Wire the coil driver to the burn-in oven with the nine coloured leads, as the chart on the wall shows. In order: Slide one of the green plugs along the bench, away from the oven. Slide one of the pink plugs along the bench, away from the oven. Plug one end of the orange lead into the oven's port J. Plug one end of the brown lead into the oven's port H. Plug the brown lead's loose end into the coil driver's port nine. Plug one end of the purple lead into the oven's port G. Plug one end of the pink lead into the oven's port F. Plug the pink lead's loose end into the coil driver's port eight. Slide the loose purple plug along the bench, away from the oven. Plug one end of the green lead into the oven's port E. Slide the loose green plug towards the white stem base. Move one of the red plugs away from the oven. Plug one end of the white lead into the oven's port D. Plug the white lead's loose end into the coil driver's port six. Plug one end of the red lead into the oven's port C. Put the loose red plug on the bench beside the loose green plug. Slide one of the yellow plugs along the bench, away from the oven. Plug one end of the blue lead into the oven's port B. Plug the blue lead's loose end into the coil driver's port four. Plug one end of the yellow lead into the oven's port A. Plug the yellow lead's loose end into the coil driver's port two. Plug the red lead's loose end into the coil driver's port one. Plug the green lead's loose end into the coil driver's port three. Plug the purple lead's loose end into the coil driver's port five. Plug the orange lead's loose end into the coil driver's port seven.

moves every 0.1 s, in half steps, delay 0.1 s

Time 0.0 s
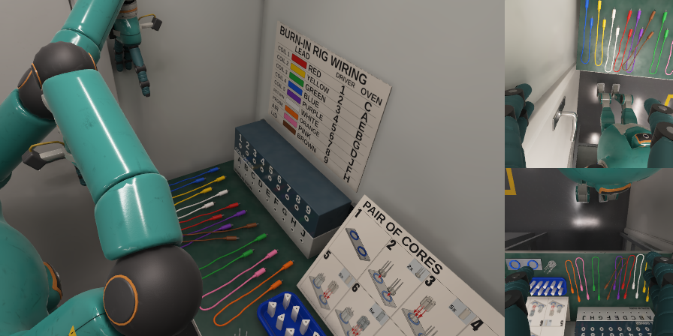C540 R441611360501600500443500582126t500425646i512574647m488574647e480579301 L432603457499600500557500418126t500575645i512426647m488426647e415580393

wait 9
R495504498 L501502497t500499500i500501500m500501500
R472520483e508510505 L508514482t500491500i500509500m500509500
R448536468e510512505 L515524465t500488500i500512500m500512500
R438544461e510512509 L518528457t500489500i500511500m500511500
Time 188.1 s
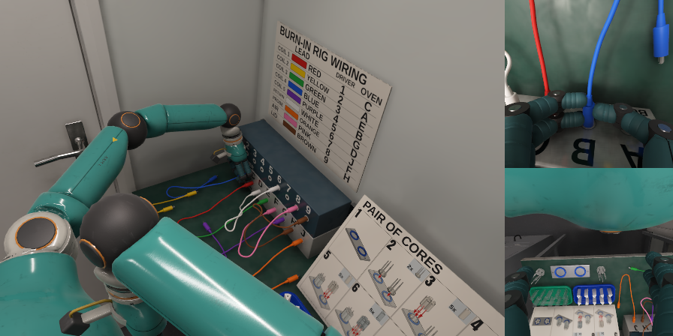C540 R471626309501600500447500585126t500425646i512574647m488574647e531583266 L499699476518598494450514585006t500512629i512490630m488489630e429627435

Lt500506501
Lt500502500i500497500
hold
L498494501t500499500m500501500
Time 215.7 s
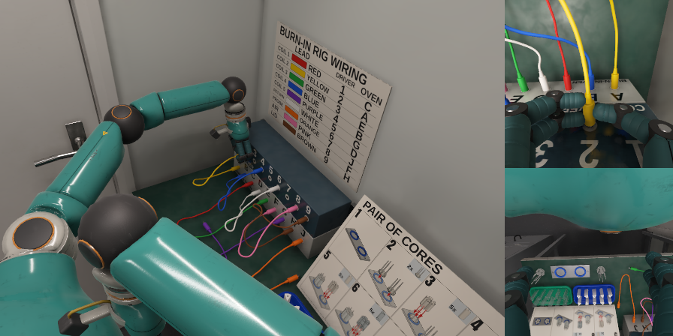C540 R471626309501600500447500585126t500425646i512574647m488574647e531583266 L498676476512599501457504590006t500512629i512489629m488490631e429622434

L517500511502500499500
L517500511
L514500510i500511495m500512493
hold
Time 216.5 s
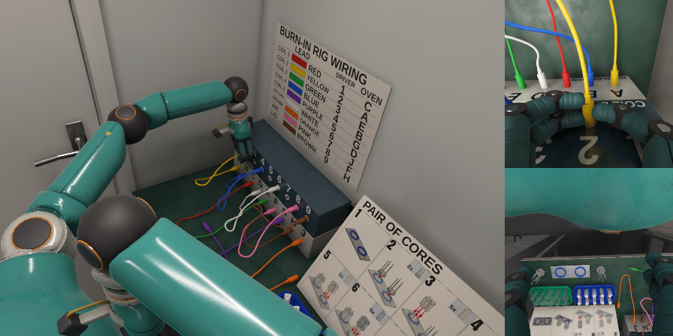C540 R470626308501600500447500585126t500425646i512574647m488574647e531583266 L499676476511599502458503591005t500511629i512489629m488489630e431621433

L500500500
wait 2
L500500500t500493495i500506497m500507496
Lt500499500i500501500m500501500
Lt500501500i500499500m500499500
L500500500t500502500i500497500m500497500
Lt500503499i500496499m500496499
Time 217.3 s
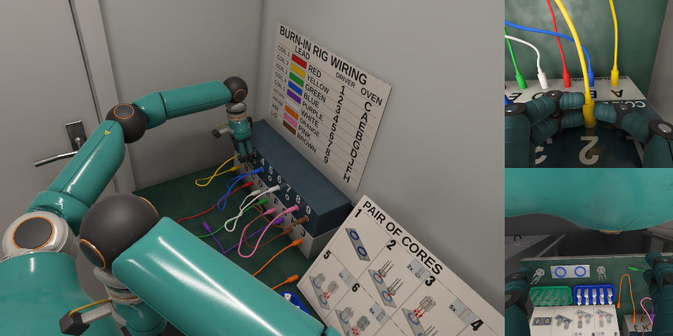C540 R471626309501600500447500585126t500425646i512574647m488574647e531583266 L499676476512599502457503590008t500513629i512488630m488489631e430621434

Lt500504500i500496500
Lt500503500i500497500
Li500499500m500498500
L498490501i500500501
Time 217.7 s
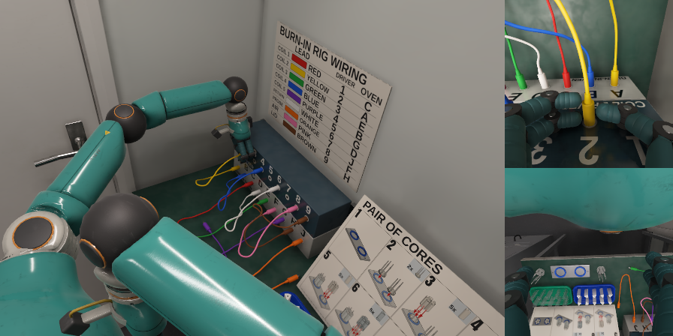C540 R471626309501600500447500585126t500425646i512574647m488574647e531583266 L499676476512599502457503590015t500517629i512484630m488485630e430621433

L497466499i500500501
L493444492500502500500
L483430477500510500500
L473444457500524500500
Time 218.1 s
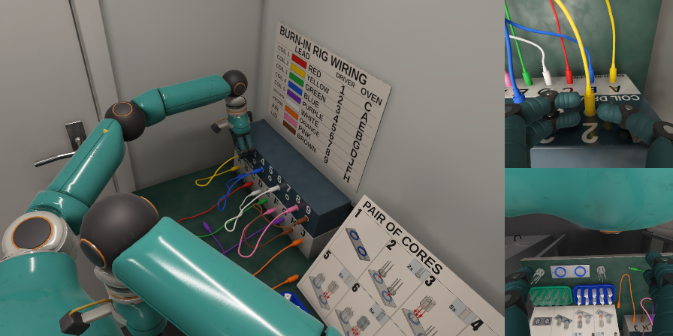C540 R471626309501600500447500585126t500425646i512574647m488574647e531583266 L499670476512599502458503591016t500517629i512484631m488484630e430619433

L467482429500544500500
L462512410500558500500
L459516402501560502500e424494503
L457508401498558501500
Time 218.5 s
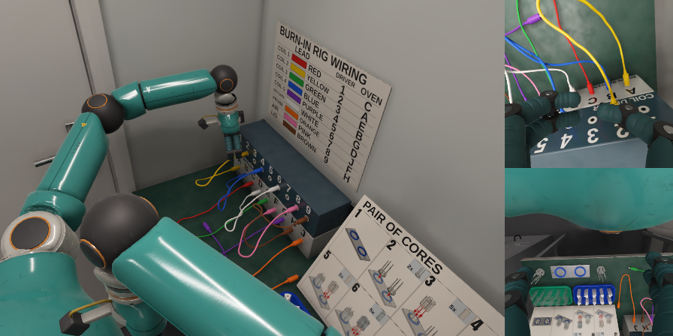C540 R471626309501600500447500585126t500425646i512574647m488574647e531583266 L493663464512599500481503598017t500517629i512484631m488484630e415616435

L457504401498558501500
L457504403498558501500
L457506403498558501500
L458510400498556501500
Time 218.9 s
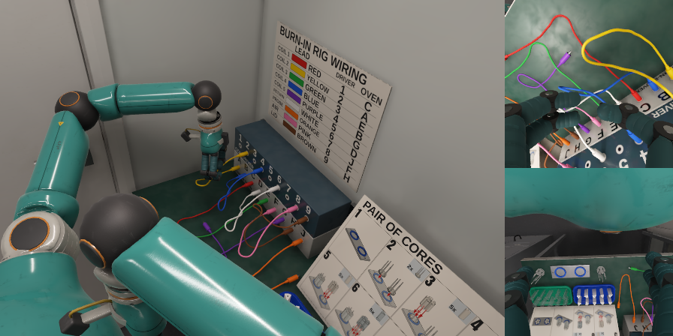C540 R471626309501600500447500585126t500425646i512574647m488574647e531583266 L482665440511599494530502595017t500517629i512484631m488484630e402615434

L461518401499558503500
L464530404499558503500
L471540406498556501500
L475552411498554501500
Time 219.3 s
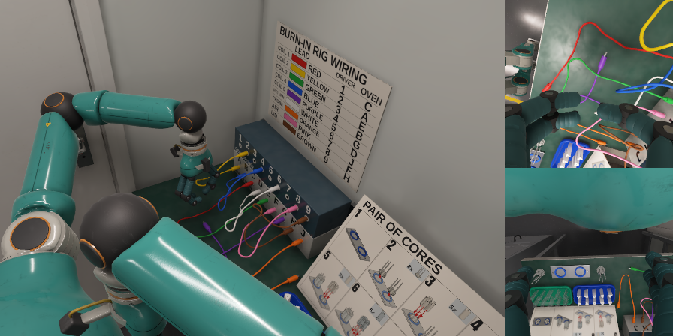C540 R471626309501600500447500585126t500425646i512574647m488574647e531583266 L473669418507599491568502574017t500517629i512484631m488484630e395616433

L482564417498552501500e516500503
L489572425498550501500
L497580435498544501500
L501578446498536501500
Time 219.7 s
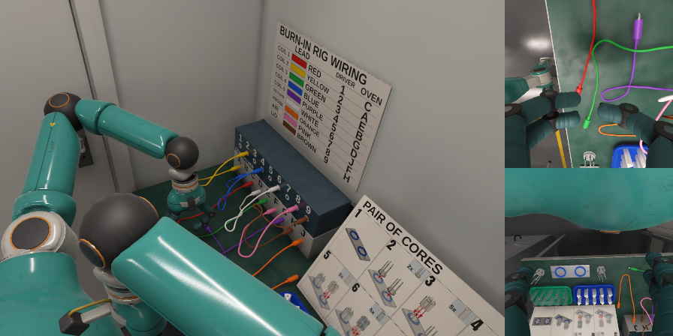C540 R471626309501600500447500585126t500425646i512574647m488574647e531583266 L469682400502599488591503542017t500517629i512484631m488484630e398616434

L502562461500528500500
L502538476500518500500
L500516489
L499504498
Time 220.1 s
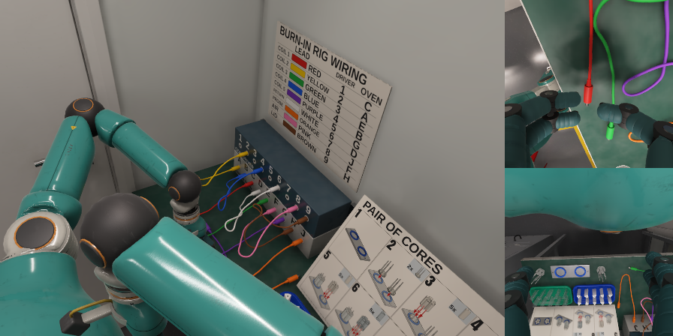C540 R471626309501600500447500585126t500425646i512574647m488574647e531583266 L469696391499599488598504521017t500517629i512484631m488484630e407620436

L498500501500500500500
hold
L500508500
L499528498
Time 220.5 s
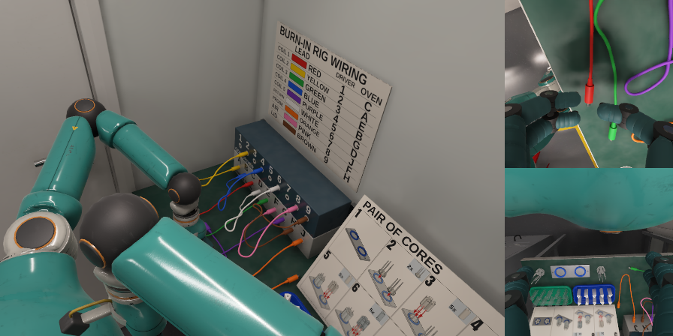C540 R471626309501600500447500585126t500425646i512574647m488574647e531583266 L468696390499599488598504520017t500517629i512484631m488484630e407620436

L499540496
L499540496500502500500
L499534498
L500530500
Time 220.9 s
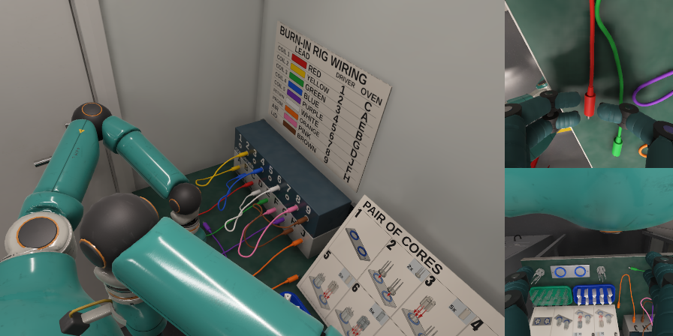C540 R471626309501600500447500585126t500425646i512574647m488574647e531583266 L468703390499599487598504520017t500517629i512484631m488484630e409623437

L500522500
hold
L500506500t500501501
Li500499502
hold
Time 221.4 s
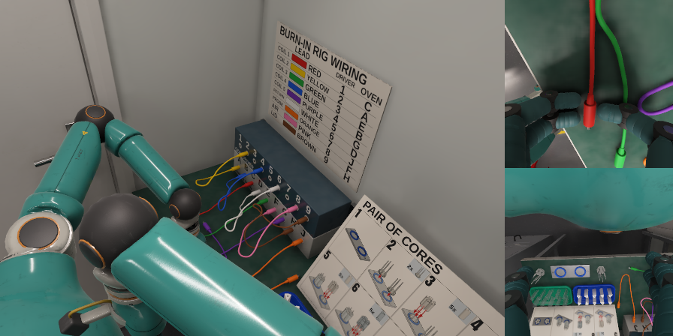C540 R471626309501600500447500585126t500425646i512574647m488574647e531583266 L468707390499599488598504520016t500517629i512484629m488484630e410625437

Lt500496501i500503502m500505500
L500504500
Lt500496501
L498504501t500497500i500504501m500505500
Lt500502500i500504501m500499500
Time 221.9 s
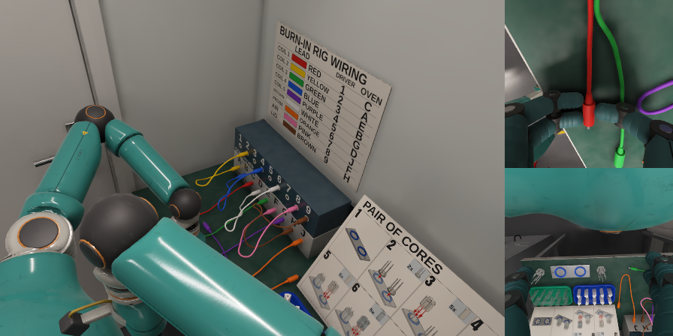C540 R471626309501600500447500585126t500425646i512574647m488574647e531583266 L468707390499599488598503519010t500514629i512487630m488487631e410625437

Lt500501500i500499501m500501500
Lt500495498i500503499m500505498
Lt500489494i500507497m500510495
Lt500485490i500511494m500513492
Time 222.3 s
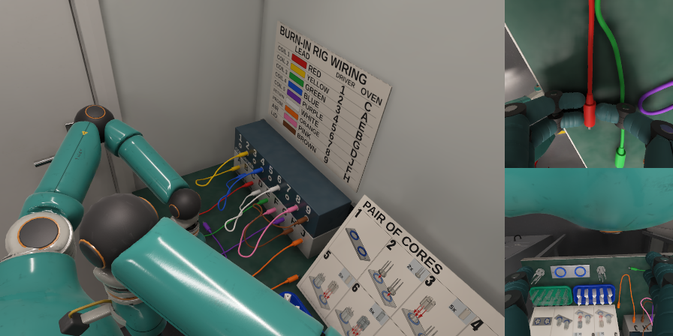C540 R471626309501600500447500585126t500425646i512574647m488574647e531583266 L468707390499599488598504519008t500514629i512488629m488489630e410625437

Lt500486491i500511495
Lm500512493
L500504500
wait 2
L501478502
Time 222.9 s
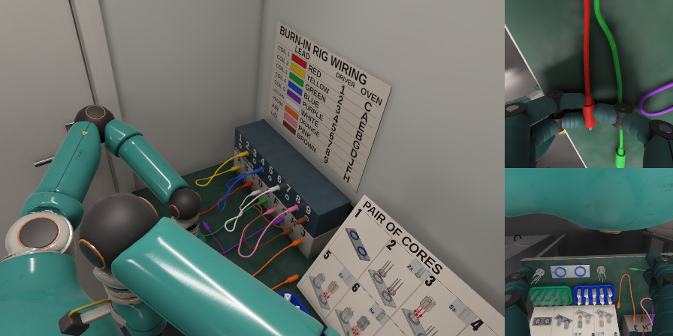C540 R471626309501600500447500585126t500425646i512574647m488574647e531583266 L468708390499599488598504519005t500512628i512489628m488490630e410625437

L498456507500496500500
L494442524498482501500
L491438544498468501500t500487493m500511494
L489438557498458501500t500490495i500507497m500509496
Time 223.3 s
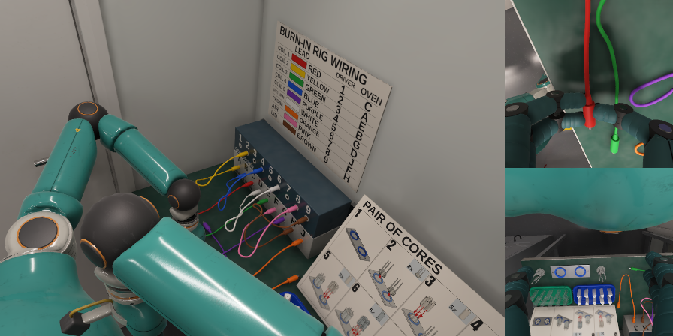C540 R471626309501600500447500585126t500425646i512574647m488574647e531583266 L467700392499599487597504525005t500512628i512490629m488490630e406622436

L487442562499454503500
L486442565497454503500i500508496
L487442567497452503500
L487446569499450503500
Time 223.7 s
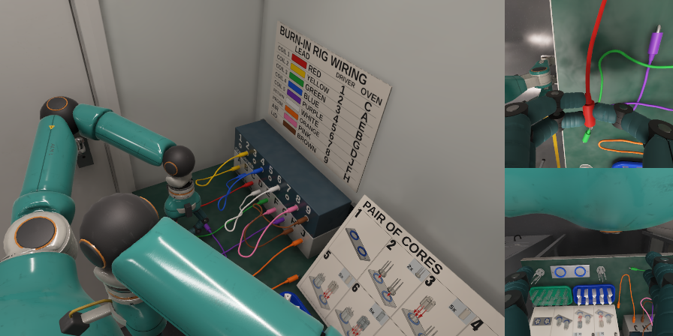C540 R471626309501600500447500585126t500425646i512574647m488574647e531583266 L465686405502599486583506555006t500512629i512489630m488490630e392618434

L491450572499450503500
L494452575497450503500
L496456576497450503500
L502462578498450501500
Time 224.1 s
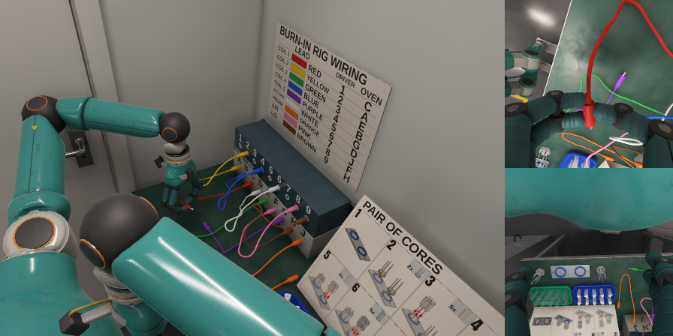C540 R471626309501600500447500585126t500425646i512574647m488574647e531583266 L463675421506599486556508582006t500512629i512489630m488490630e385617431

L506466579498452501500
L511472581496452501500
L516476582498452501500t500489494i500509496m500510495
L520482582498456501500t500490494i500508496
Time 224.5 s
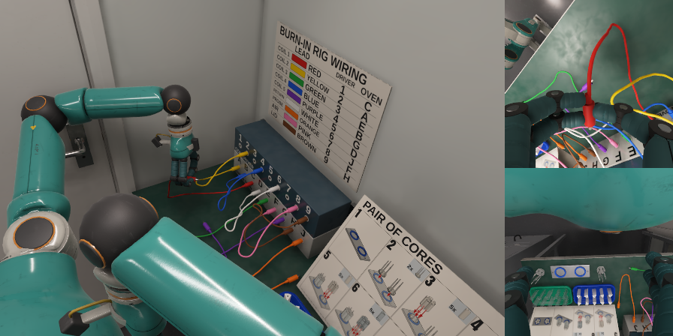C540 R471626309501600500447500585126t500425646i512574647m488574647e531583266 L464668436509599486527511596006t500512629i512489630m488490630e386617431

L526486582498458501500t500489493i500509495m500511494e542496510
L531492582498460501500m500510494e548494510
L535494581500460500500t500488493i500510495m500511494
L538500580500462500500t500486491i500511494m500513493
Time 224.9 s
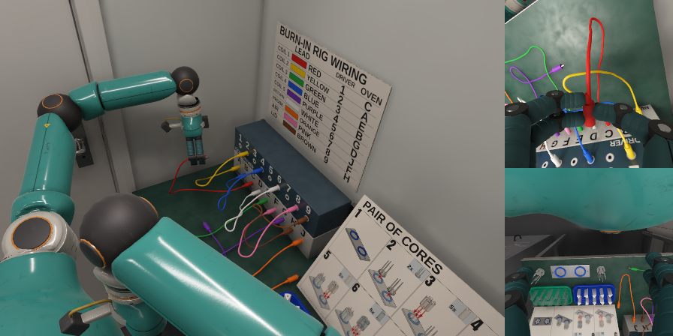C540 R471626309501600500447500585126t500425646i512574647m488574647e531583266 L470664457514598488490514599005t500512629i512489630m488490631e395617434

L539506577500466500500i500512493
L541514570500470500500m500514492
L540526562502476499500
L538542544502486499500
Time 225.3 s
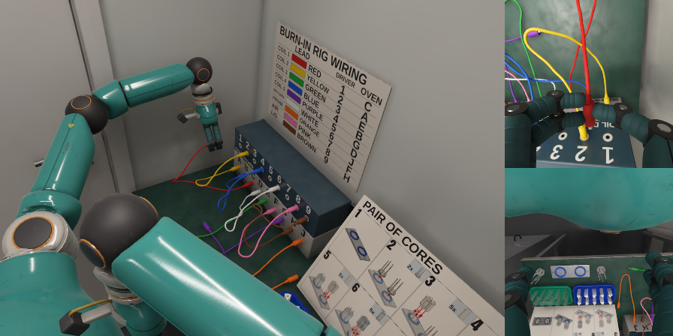C540 R471626309501600500447500585126t500425646i512574647m488574647e531583266 L479665474516598490464515592005t500512629i512489630m488490631e409618435

L534552528
L531546520
L530532519
L521514511
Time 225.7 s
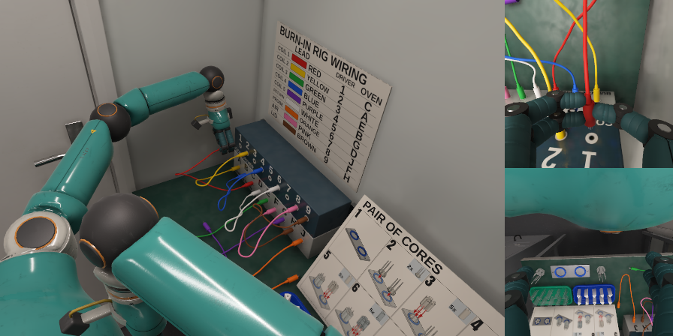C540 R471626309501600500447500585126t500425646i512574647m488574647e531583266 L486675481517598492458515590005t500512629i512490630m488490630e421623436

L508504504
hold
hold
hold
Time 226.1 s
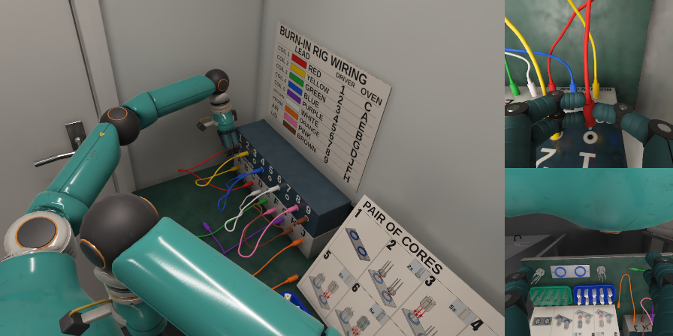C540 R471626309501600500447500585126t500425646i512574647m488574647e531583266 L489677483517598492458514590005t500512629i512490630m488490630e425624435

hold
L503500503
L508498505
L510496505
L510498505
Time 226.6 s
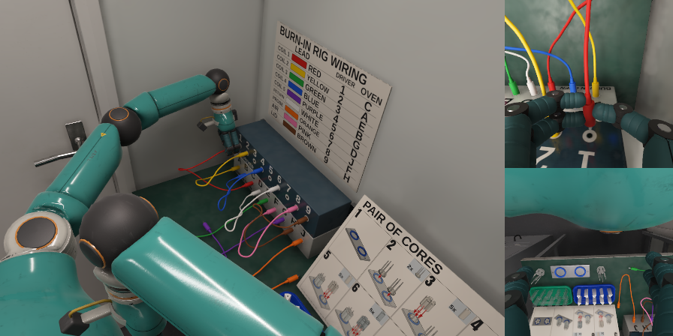C540 R471626309501600500447500585126t500425646i512574647m488574647e531583266 L490677483517598492458514590005t500512629i512490630m488490630e427625435

L510500505
L508500505
L509500507
L511500507
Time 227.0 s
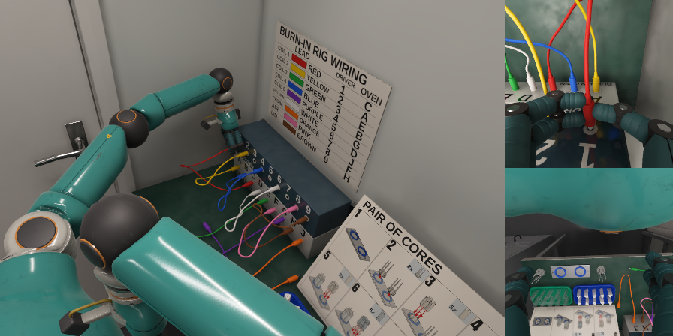C540 R471626309501600500447500585126t500425646i512574647m488574647e531583266 L492676484517598492458514590005t500512629i512490630m488490631e431625434

L512500508
L514500510
L516500509
L517500511
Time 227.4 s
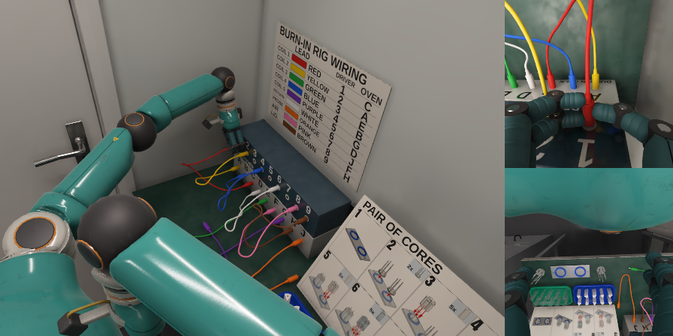C540 R470626308501600500447500585126t500425646i512574647m488574647e531583266 L493676485516598492459514590005t500512629i512489630m488490631e437626432

L514502510
L514500508
L514500508502498499500
L508500505
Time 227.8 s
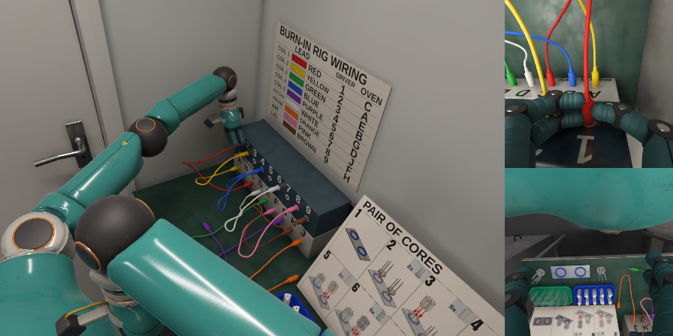C540 R470626308501600501447500585126t500425646i512574647m488574647e531583266 L494676486516598492459514590005t500511629i512489630m488489631e443627430

L503504503500500500500
L505504502
hold
L508502504
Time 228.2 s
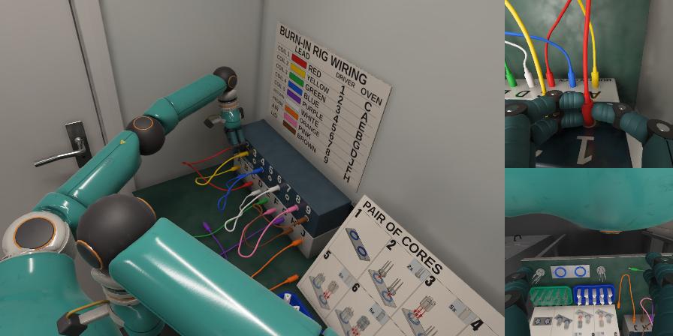C540 R470626308501600501447500585126t500425646i512574647m488574647e531583266 L494676486516598492459514590005t500511629i512488630m488489631e442627431

hold
hold
L502496499501498497500t500490494i500510496m500511495
L496488495t500497498i500503499m500503499
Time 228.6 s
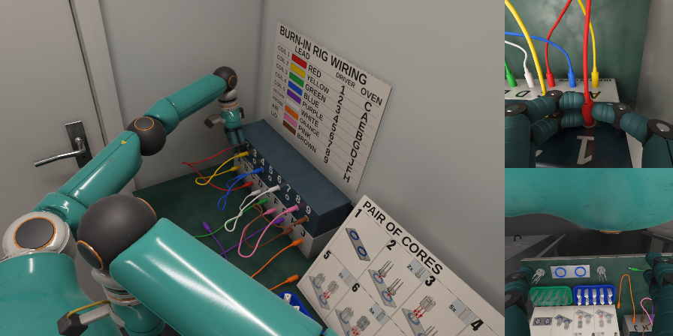C540 R471626308501600500447500585126t500425646i512574647m488574647e531583266 L494676486515598491459514590005t500511629i512488630m488489631e442627430

L493468494t500501500i500499500m500499500
L492446490500502500500t500502499i500497500m500498500
L490432474500508500500t500503499i500497499m500496500
L486442456501516502500t500505500i500496500m500494500
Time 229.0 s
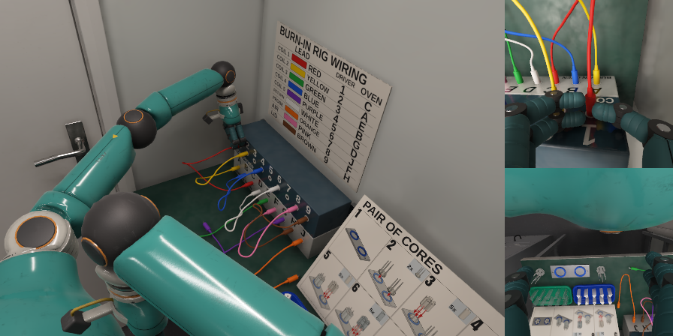C540 R471626309501600500447500585126t500425646i512574647m488574647e531583266 L493672485517598492458514590006t500512629i512488631m488489631e435623432

L488472438503526501500
L490504421503534501500t500503500
L487516409503540501500
L484512401502544499500e436492505
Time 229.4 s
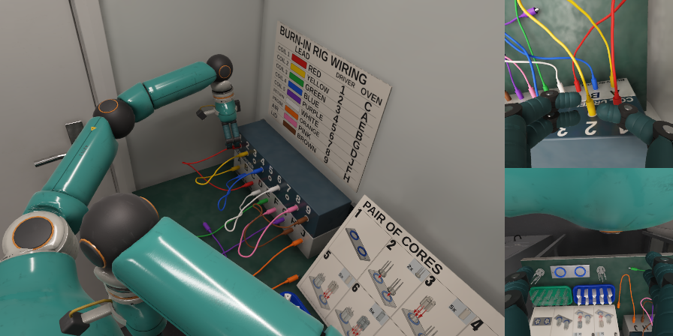C540 R471626309501600500447500585126t500425646i512574647m488574647e531583266 L490663472514599492476512596016t500517629i512484630m488483631e421619435

L479508399502544499500e445488501
L476506400501544502500
L476504400500544500500
L476506400502544499500
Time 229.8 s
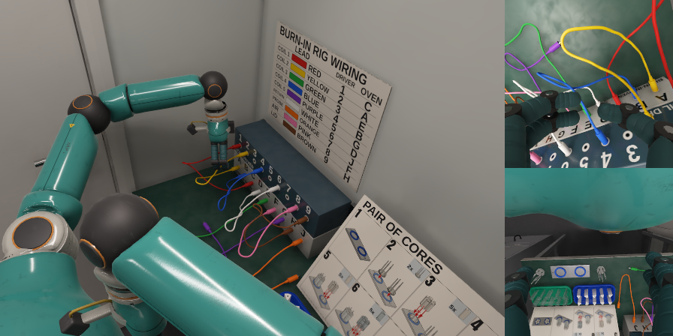C540 R471626309501600500447500585126t500425646i512574647m488574647e531583266 L486665450511599490508509599017t500518629i512484630m488483631e408617435

L476506400502544499500
L476508400500542500500
L479512399500542500500
L484518399502544499500
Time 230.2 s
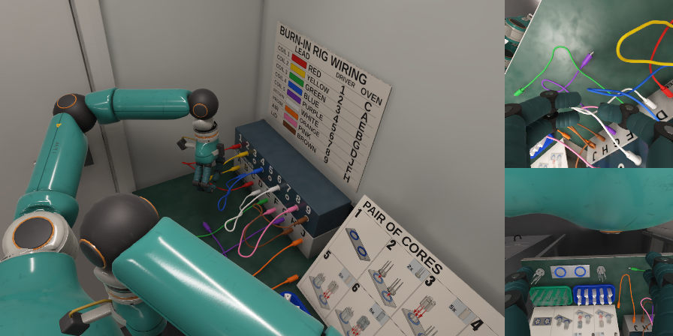C540 R471626309501600500447500585126t500425646i512574647m488574647e531583266 L480666428508599489540507592017t500518629i512484630m488483631e401617435

L487526402502542499500
L492532405500542500500e518498502
L499540406500542500500e533498503
L507546410501538497500e546506504
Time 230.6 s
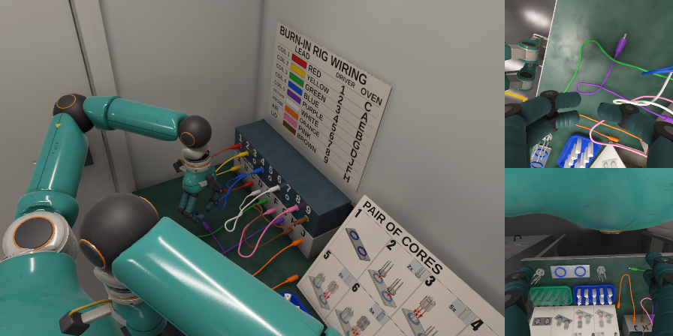C540 R471626309501600500447500585126t500425646i512574647m488574647e531583266 L477671406505599489567505574017t500518629i512484630m488483631e402617435

L513556416501536497500e559510504
L519562420499534498500
L523564425499532498500
L525568431499530498500
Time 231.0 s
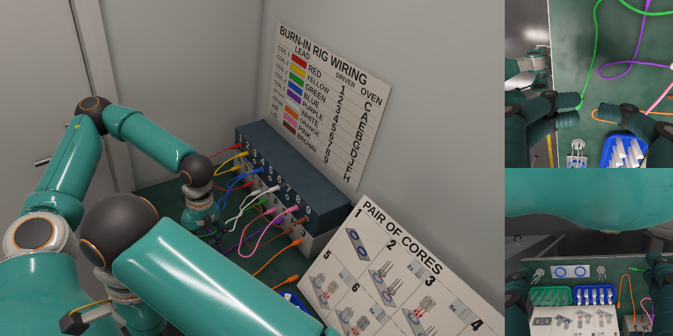C540 R471626309501600500447500585126t500425646i512574647m488574647e531583266 L479683387503599488585504553017t500518629i512484630m488483631e415619435

L524560444501526497500
L518544457502518499500
L510526475500510500500
hold
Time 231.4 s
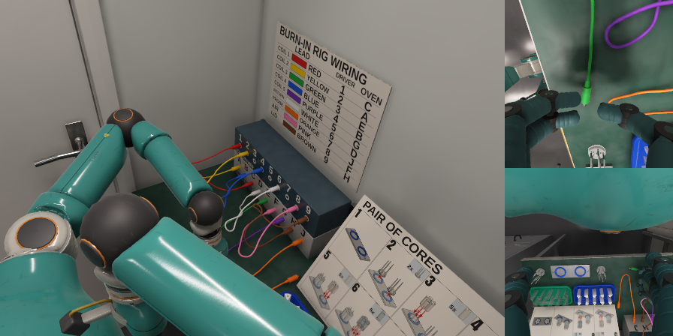C540 R471626309501600500447500585126t500425646i512574647m488574647e531583266 L484696375501599489593503536017t500518629i512484630m488483631e431625434

hold
L500498500
hold
hold
L496518501500504500500
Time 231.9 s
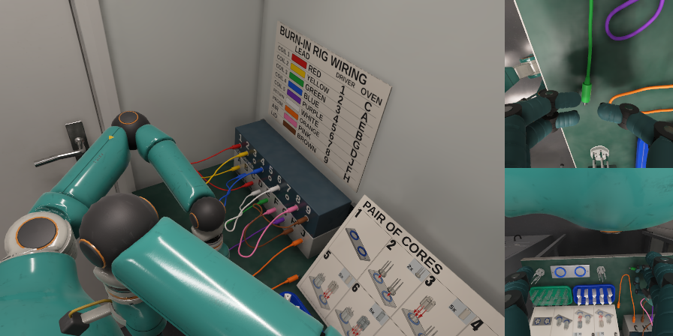C540 R471626309501600500447500585126t500425646i512574647m488574647e531583266 L484697374501599488594503534017t500518629i512484630m488483631e432626434

L493534503498508501500
L493538503498508501500
L496534501
L498530501
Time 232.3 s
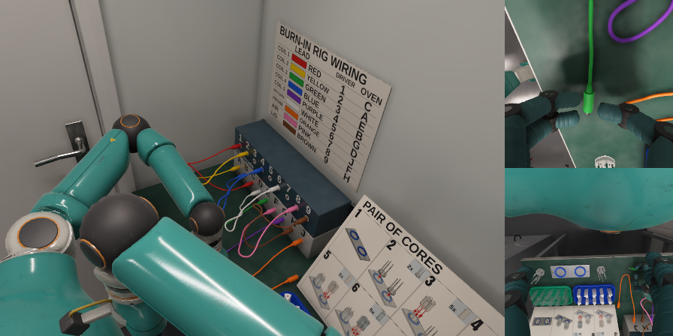C540 R471626309501600500447500585126t500425646i512574647m488574647e531583266 L483703374500599487595503530017t500518629i512484630m488483631e432629434

L500526500
L500516500
hold
L500504500500502500500t500500501i500499502
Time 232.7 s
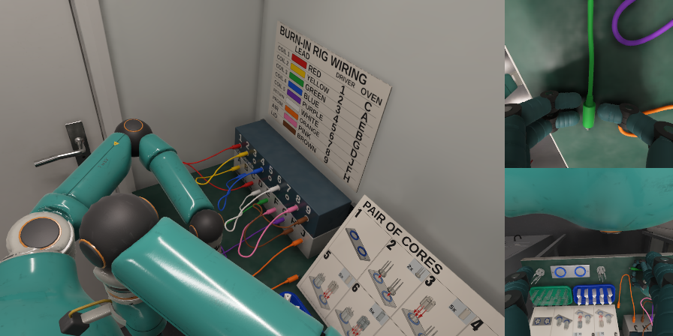C540 R471626309501600500447500585126t500425646i512574647m488574647e531583266 L483708374501599487595503530017t500518629i512485629m488483631e433632435

Li500498502
hold
Lt500496501i500502502m500505499
Li500503502
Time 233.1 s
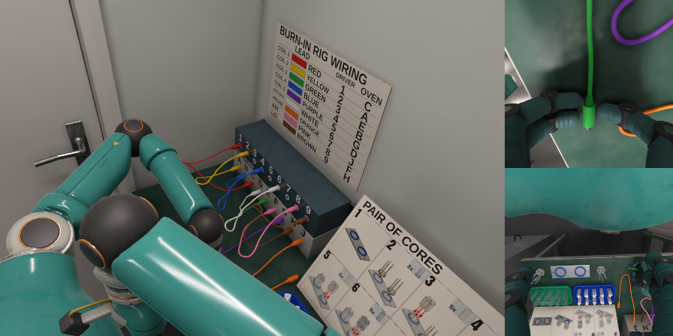C540 R471626309501600500447500585126t500425646i512574647m488574647e531583266 L483707374501599487596503529017t500517629i512484629m488483631e433632435

Lt500496501m500506500
Lt500497500i500504501m500505500
Lt500502500i500504501m500499500
Li500504501m500499499
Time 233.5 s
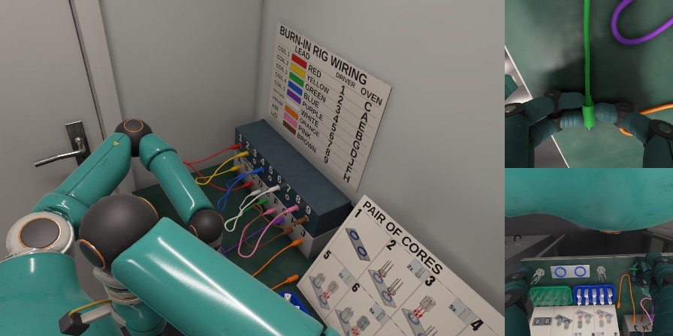C540 R471626309501600500447500585126t500425646i512574647m488574647e531583266 L483707374501599487596503529009t500513629i512488630m488488631e433632435

Lt500498499i500501500m500504498
Lt500491495i500504498m500509496
Lt500485492i500508496m500513494
L501504502t500486491i500509495m500512494
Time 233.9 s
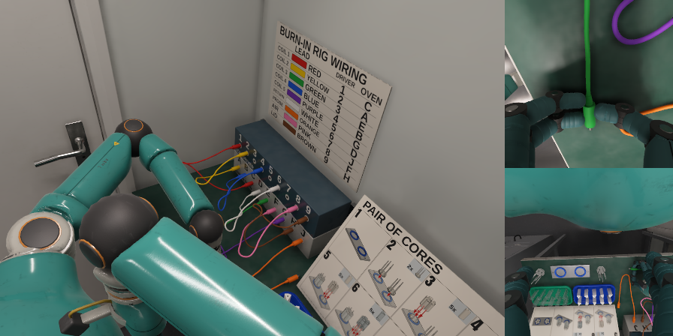C540 R471626309501600500447500585126t500425646i512574647m488574647e531583266 L483708374500599487596503529006t500513628i512489629m488489630e433632435

Li500510495m500513493
Lt500487492
L501504502i500511495
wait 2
L499480503500498500500
L496458508500494500500
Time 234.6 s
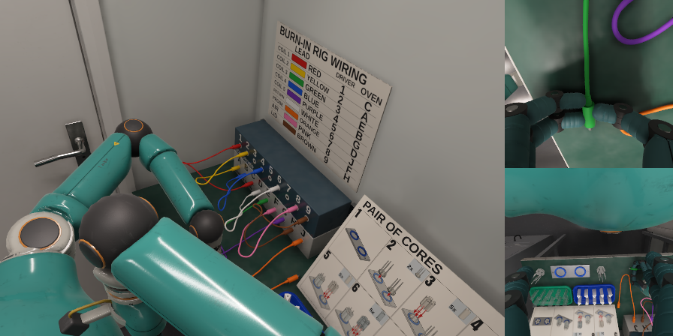C540 R471626309501600500447500585126t500425646i512574647m488574647e531583266 L483708374500599487596503529005t500512628i512489629m488490630e433632435

L487446522499480498500
L476444539499466498500
L473444553500456500500
L473444559500452500500
